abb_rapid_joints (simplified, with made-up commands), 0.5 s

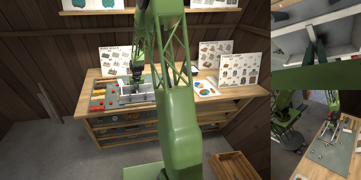R joints -6 32 123 0 24 6, 696 68 903, 0 0 -100, 1 100 0, 11. Torso joints 606. Base. Camera 23 182 1534, 73 -11 -67, -15 -99 0
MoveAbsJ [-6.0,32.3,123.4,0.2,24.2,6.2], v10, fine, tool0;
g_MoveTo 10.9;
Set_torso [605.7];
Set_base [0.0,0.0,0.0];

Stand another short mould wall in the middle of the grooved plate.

MoveAbsJ [-6.1,32.5,123.6,0.2,23.7,6.2], v10, fine, tool0;
g_MoveTo 24.0;
